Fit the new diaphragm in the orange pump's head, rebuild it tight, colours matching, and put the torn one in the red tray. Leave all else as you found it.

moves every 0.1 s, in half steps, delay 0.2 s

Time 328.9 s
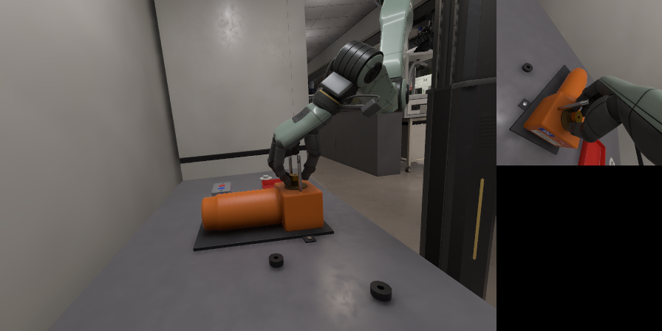C511 R527531380506594534401501516025t521534648i531579650m507577650r487548573e609486426

R496498502503546499500t498498501i500496500m501496500
R500498500503508499500t499502500i500498500m500499500
R504500500500466500500t500512498i499494499m500496498r500501499
R507500500498434499500t501518495i499493497m499493496r500500496
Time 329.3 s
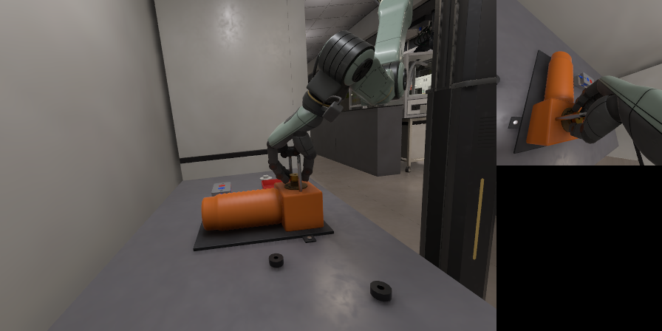C511 R526531380517594530412500548024t520533649i531576650m508576650r487548579e601480417

R509500501500422500500t501513496i499494498m500494497
R508500503500418500500t500513496i499493498m500493497r500500497
R505500503500418500500t500515495i498491497m500492496r500500497
R505500503500422500500t500519494i498489496m499490495r500500497
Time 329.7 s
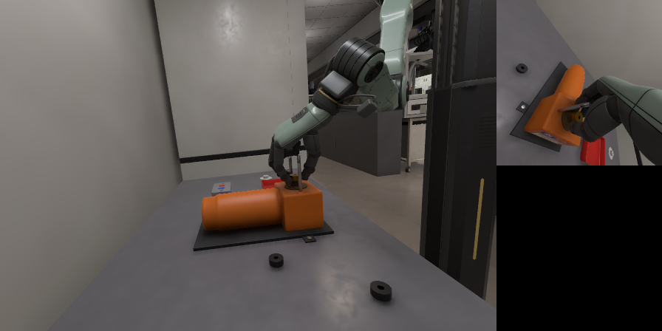C511 R527531380499594535400501495020t521537648i531575650m508576649r487548575e613489431

R504498505499426502500t500520494m499490496r500501497
R504498505497432501500r500501497
R501498506497448501500t500511497i499494498m500495498r500500499
R500498504500474500500t500501500i500499500m500499500r500499501
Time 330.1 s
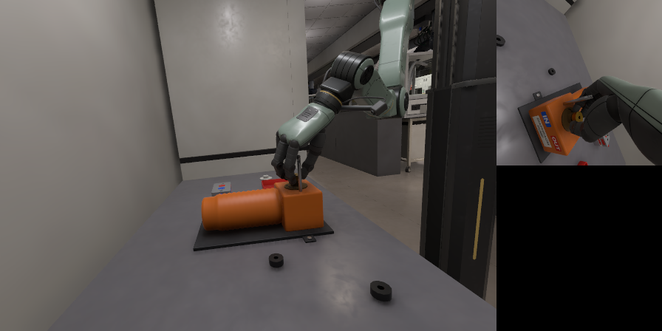C511 R527531380481594529418501443019t521537648i531575649m507575649r487549571e621495443

R499498502500506500500t500499500i500501500m500501500r500499502
R497500498500538500500
R497500498500560500500
R495500497500570500500
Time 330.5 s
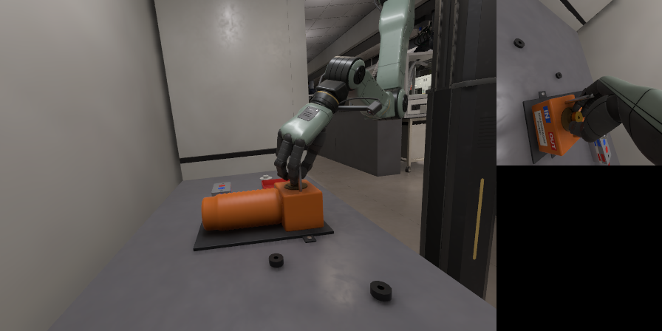C511 R527531381481594529417501445023t521535648i531577650m508577649r487548572e620494443

R494500499500574500500
R494500499500578500500i499498500
R494498499502580501500
R494498499502582501500
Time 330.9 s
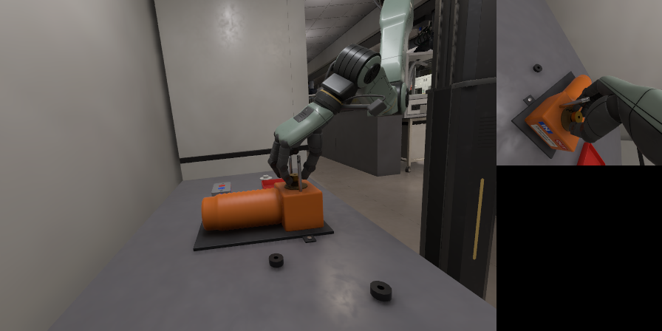C511 R527531381500594534400501498023t521534648i531577649m508576649r487548573e613489431

R493498500501578498500t499499500i500501500r500500507
R496498502501552498500t499500500i500499500m501500500
R499498502500516500500t500510498i500495499m500496499r500501504
R503500499500474500500t501520494i499490497m500492497r500501497
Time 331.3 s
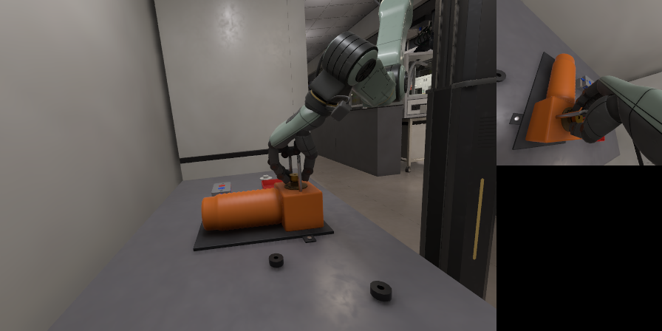C511 R526531380517594530413500549024t520533648i530577650m508577649r487548578e601479417

R506500499500438500500t502521494m500492497
R507500500500420500500t502522493i498491497m500491496r500500497
R506498501500418500500t502522493i498490497m500490496r500500497
R505500503500420500500r500500497
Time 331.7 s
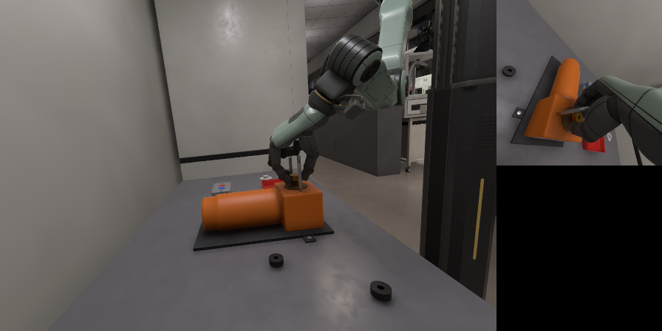C511 R527531380505594535401501513019t520537648i531575649m508575649r487549575e609487426

R505500503497422501500r500500497
R505498503497426501500t501522493r500501497
R504500505499430502500
R502500504500442500500m499490496r500501497
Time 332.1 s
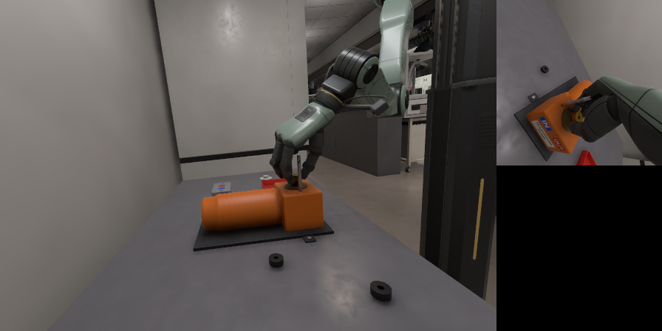C511 R527531380485594531410501456019t521537648i530575650m508575649r487549571e619494440

R501498503500468500500
Rt500521493r500501498
hold
hold
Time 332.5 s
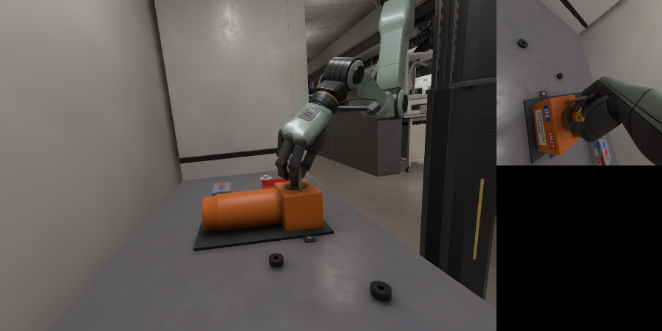C511 R527531381477594527425501434019t521537648i530575650m508575649r487550568e622495445

Rt500514496i499493498m500494498
R499500502497506501500t500503499i500498499m500498499
R498500499499528502500t500499500i500501500m500501500
R497500498500552500500
R495500497500566500500
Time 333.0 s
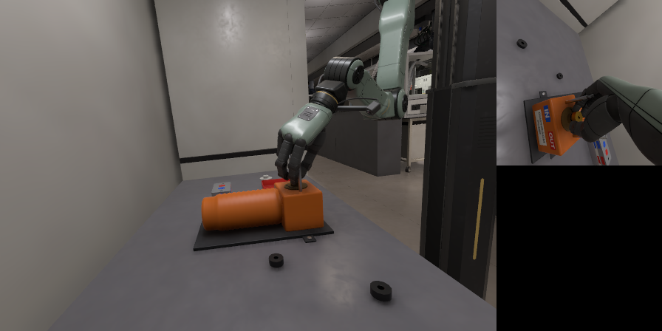C511 R527531381479594527422500438021t521536648i531576650m508576649r487551568e621495444

R494500499500572500500
R494500499500576500500
R495500497502580501500
R494498499503582499500
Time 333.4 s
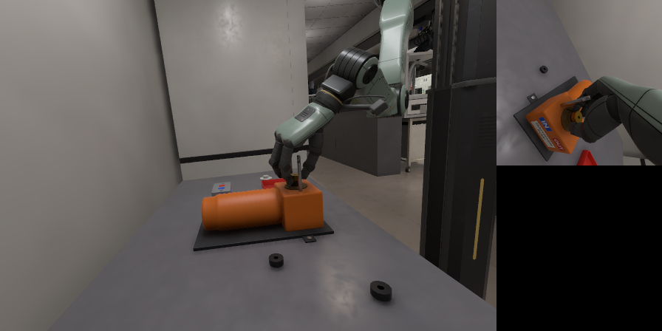C511 R527531381495594533401500484023t521534648i530577650m508576649r487551568e614490432

R494498499501580498500
R494498501500564500500t499504500i500499500r500497511
R499498502500532500500t500513497i499494498m500495498r500498509
R502498501501492498500t501522493i499490497m500490496r500500504
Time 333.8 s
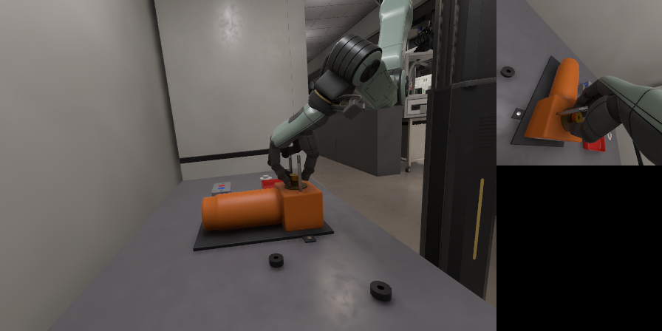C511 R527531380515594531410500543023t521534648i530577650m508576649r487551568e602480418

R504498500501450498500t503524492i499489497m500489496r500500497
R506498499500426500500m500489496r500500497
R506498501499418502500i498489497r500500497
R506500501499420502500r500501497
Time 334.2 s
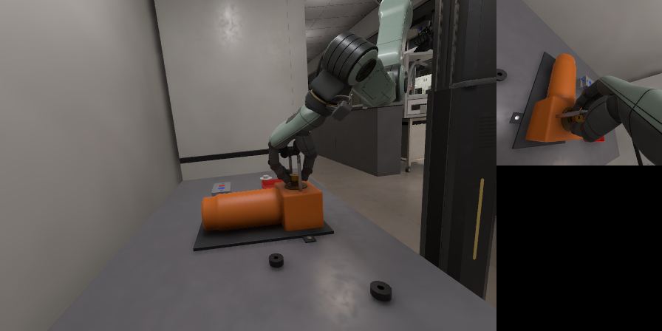C511 R527531380510594533404501527019t521537648i531575649m508575649r487549574e608486424

R506500501500422500500r500501497
R505500503500424500500t500523493r500501497
R504500505498430499500
R504500505498436499500t500519494i499490497m499491496r500501498
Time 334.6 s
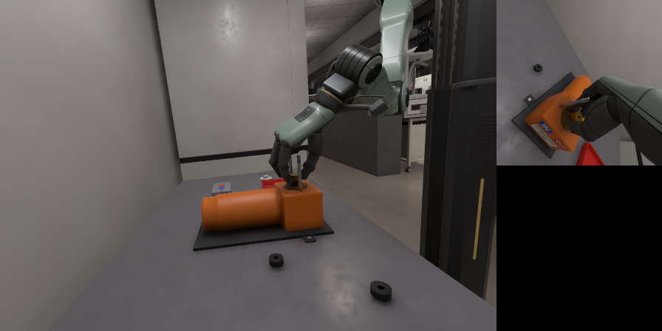C511 R527531380489594533406501467019t522537648i530576650m508575649r487550570e618493439

R501500503500458500500t500508498i500496499m500496499r500500501
R500500500500488500500t500499500i499500500m501500500
R498500499500522500500i499500500m500501500
R498500499500548500500t499500500i500501500
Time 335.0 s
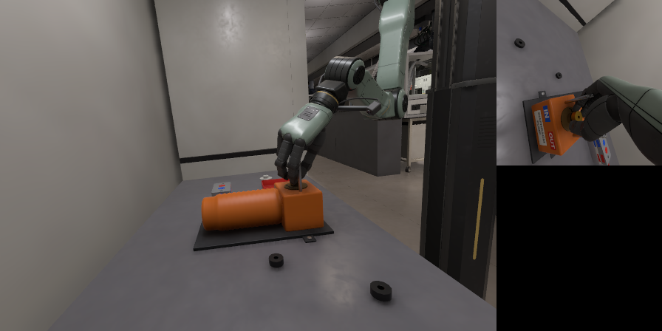C511 R527531381477594527425501434020t522536648i531576650m508575649r487551569e621495445

R497502498500564500500m500501500
R495502497500572500500t500500499
R495500497500576500500
R495498497500578500500t501501499
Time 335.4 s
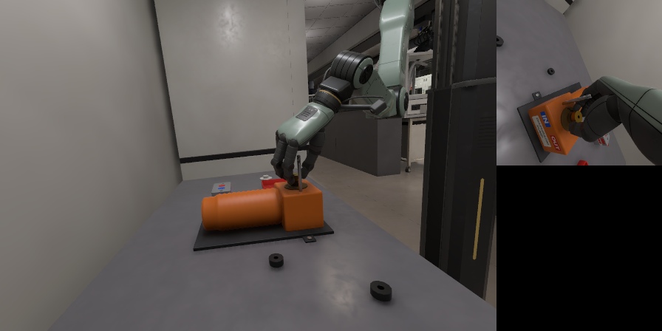C511 R527531381489594533406501467024t521535649i530578650m508577650r487550570e616492436

R494498499502580501500
R493498500503582499500
R494498501501572498500t498497501i500498500m500498500r500498510
R497498501500538500500t498499501i500499500m499499500
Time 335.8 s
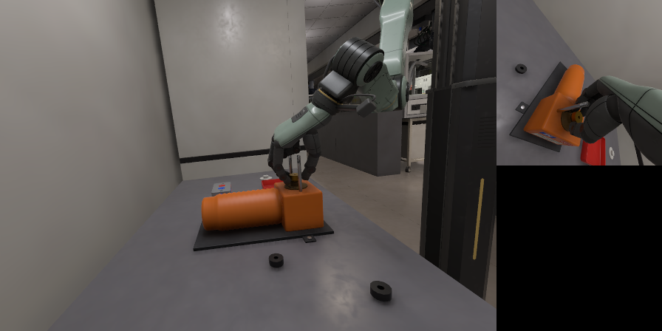C511 R527531380509594533404500527024t521534648i530578650m509577650r487550570e605483421

R500500500500500500500t499509498i500495498m499495498r500499506
R504500500501458498500t501519495i499491497m499491496r500501497
R507498500501430498500t502521493i499490497m500490496r500500496
R506498501500420500500t501521493m500490496r500500496
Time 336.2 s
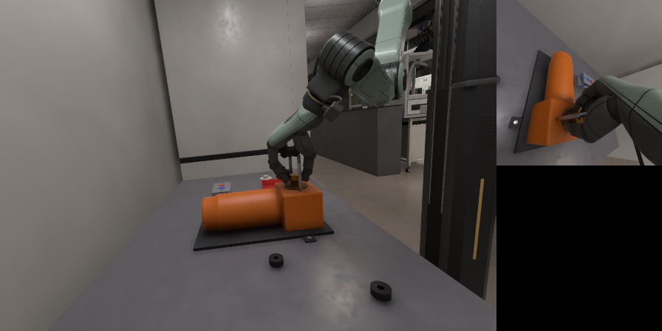C511 R526531380515594531410500543021t520535648i531575649m508575649r487548579e604482420

R506498501499418502500i498490497r500500497
R505498503499420502500r500500497
R505498503500422500500r500501497
R504498505500426500500r500501497
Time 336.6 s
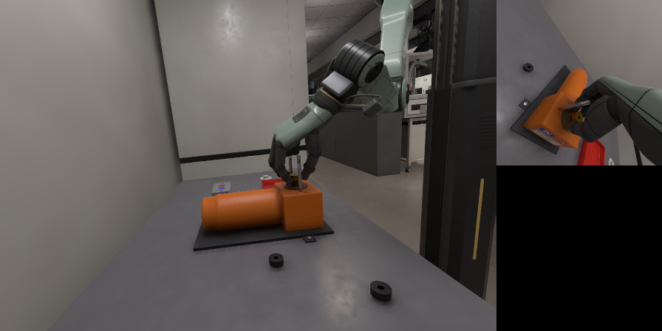C511 R527531380495594534401501485019t521537648i531575649m508575649r487549573e616492435

R504498505497432501500t499519494r500501497
R502498504497452501500t500509498i499495499m500495498r500500499
Rt500499500i500501500m500499500r500499502
R497498501500514500500m500501500
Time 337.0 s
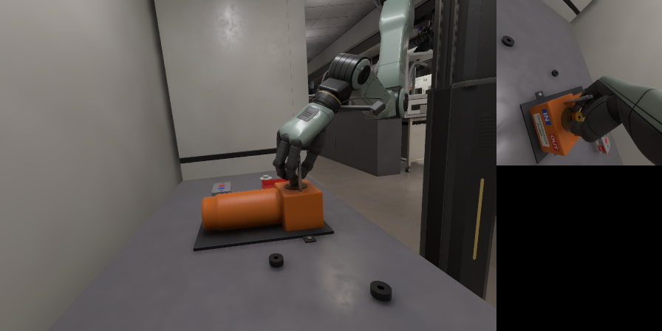C511 R527531381479594527422500437019t521537648i530575649m508575649r487550570e622495445

R497500498500544500500
R497500498500562500500
R495500497500570500500
R494500499500576500500
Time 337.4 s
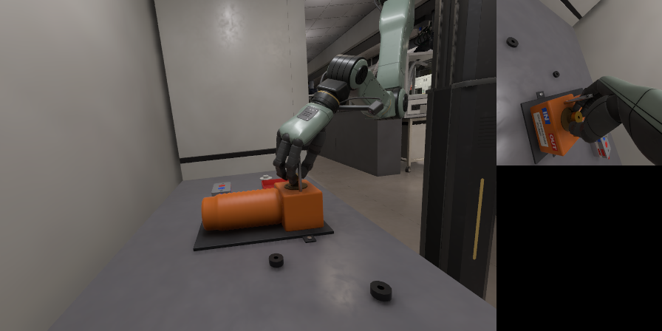C511 R527531381484594530412500452023t521535648i531577649m508577650r487549572e619494440

R494500499501580498500
R494498499501580498500
R494498499502580501500
R494498501502574501500t499499500i500502500m500499500r500500508
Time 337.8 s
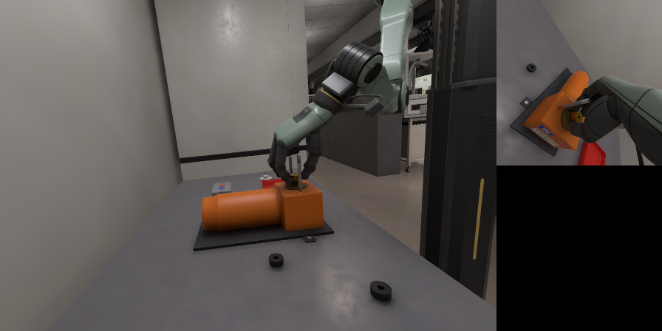C511 R527531381504594534400501509023t521534648i531577649m508577649r487549572e609486426

R497498501501546498500t499502500i500500501
R499498502501508498500t500512497i499495499m500494498r500500504
R503500499500466500500t502521494i499490497m499490496r500500497
R506500499500434500500t502524492i499489496m499489495
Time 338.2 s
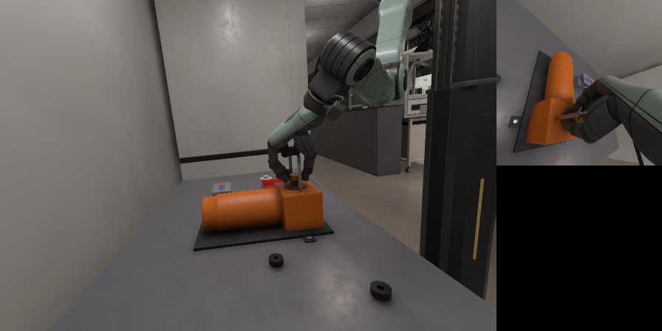C511 R527531380518594530413500550024t520534648i531578650m508576650r487549579e601480417

R506498501500420500500m499489496r500500496
R506498501500418500500t501522493r500500497
R505500503497420501500r500500497
R505500503497422501500r500501497
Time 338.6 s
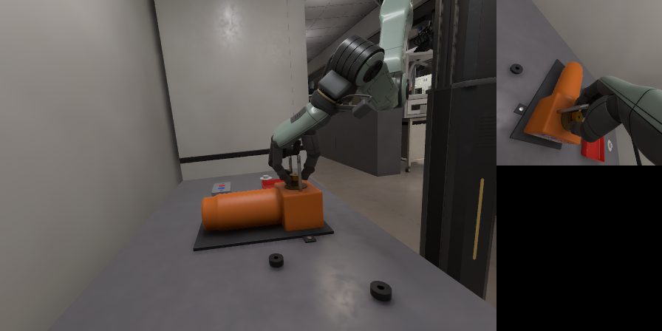C511 R527531380502594535400501503019t521537648i531575649m507575649r487549574e613489430

R504498505500426500500
R504500505500432500500m500489495r500501497
R502500504497448501500t500512497i499494499m500494498r500500499
R501498503497474501500t500501500i500499500m500499500r500499501
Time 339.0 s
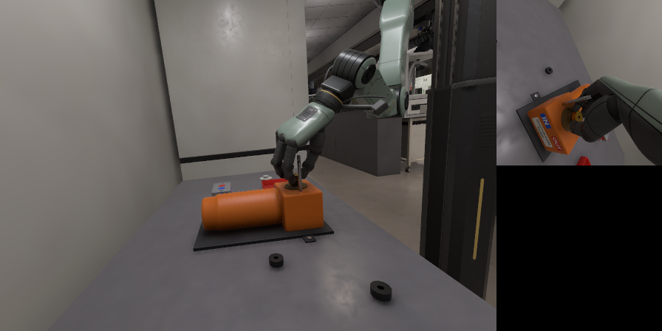C511 R527531381483594531415501448019t521537648i531575649m507575649r487550571e621494443

R499500502498506499500t500499500i500501500m500501500
R497500498500540500500
R495500497500560500500
R495500497500570500500
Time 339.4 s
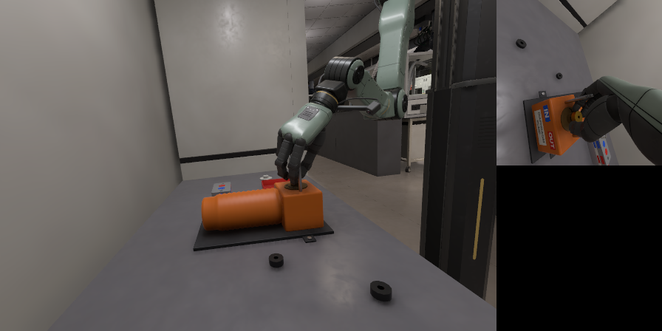C511 R527531381480594528420501440022t521535648i531577649m507576650r487549571e620494443

R495500497500574500500
R495500497500578500500
R494500499500582500500
R494498499501582498500
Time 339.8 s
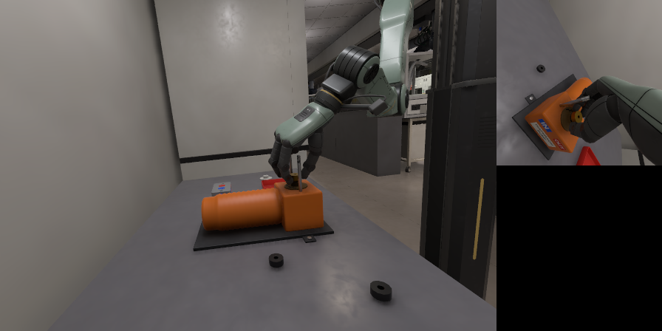C511 R527531381497594534401500490023t521535648i531577649m507576650r487549571e613489431

R493498500501578498500t499499500i499502500m501500500r500500508
R494498501503552499500t499501500i499501500m501499500
R499498502503516499500t500511498i499496499m500495498r500500504
R504498500500474500500t502521494i499491498m500490496r500501497
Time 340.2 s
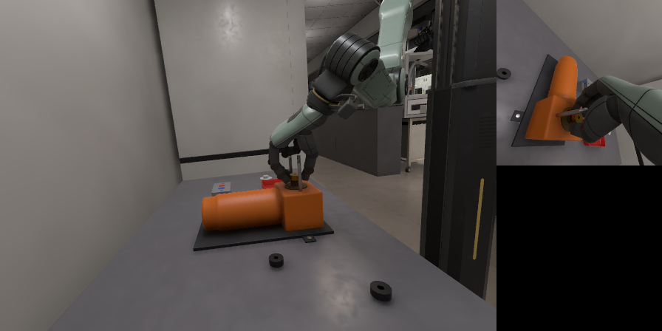C511 R526531380516594530412500547024t520534648i531578649m508576650r487548576e601480417

R506498499498438499500t502525492i499489497m499489495r500500496
R504500500500422500500r500500497
R504500500499418502500i499490497m499488495r500500497
R506498501500420500500r500500497
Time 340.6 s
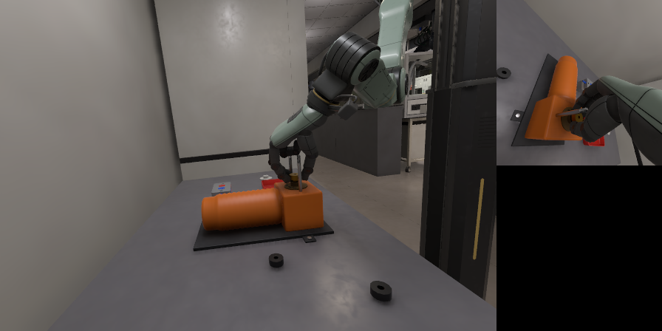C511 R527531380508594534402501521019t520537648i530576649m508575649r487549575e609487426

R505500503500422500500r500501497
R503500502498426499500r500501497
R505498503497432501500
R502498504499442502500t500522493r500501497
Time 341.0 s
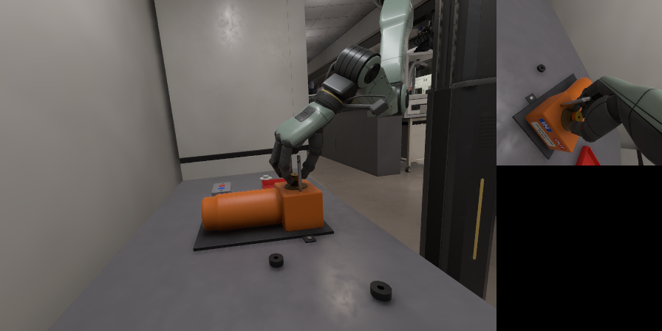C511 R527531381487594533408501462019t521537648i531576649m507574649r487549571e619494440

R501498503500468500500
hold
Ri498489497r499501499
hold
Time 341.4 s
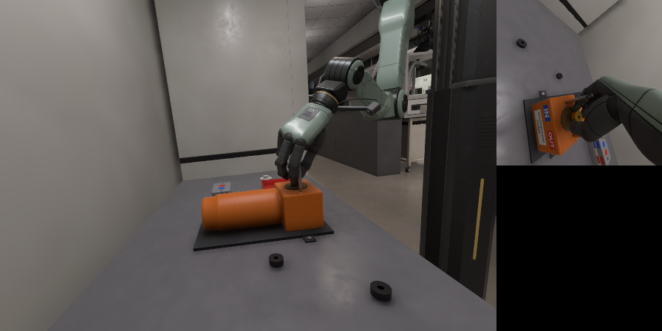C511 R527531381477594526425501433019t521537648i531576649m507574649r487551568e622495446

Rt500515496i499493498m500493497
R500500500t500503499i500498499m500498499r501499500
R500500500499510502500t500499500i500501500m500501500
R498500499499534502500i500501500
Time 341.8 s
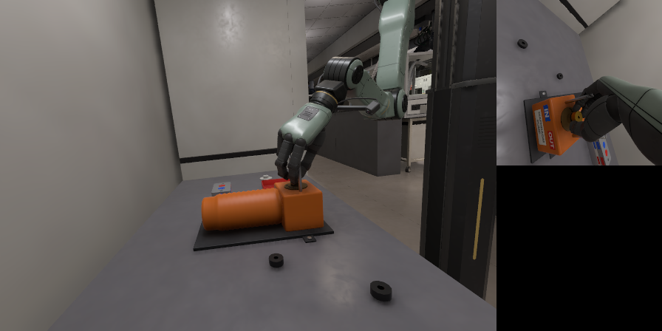C511 R527531381478594527425501434020t521536648i531576649m507574649r486551567e621495445

R497500498500556500500i500501500
R495500497500568500500
R495500497500574500500
R495500497500578500500
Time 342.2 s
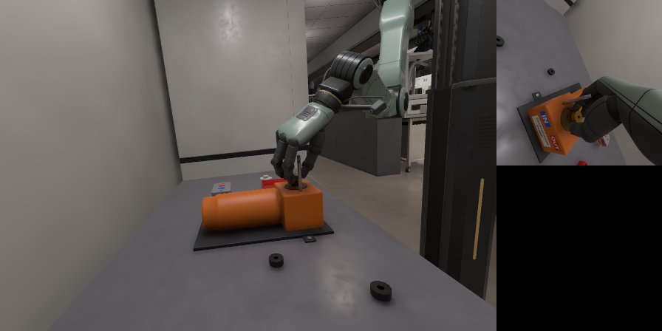C511 R527531381488594532406500466023t520535648i531578649m507576649r487550568e618493438

R494498499501580498500
R494498499501580498500
R494500499502580501500t500501500i500502501m501501500r500499503
R496498500502558501500t499500500i500499501m501498500r500498512
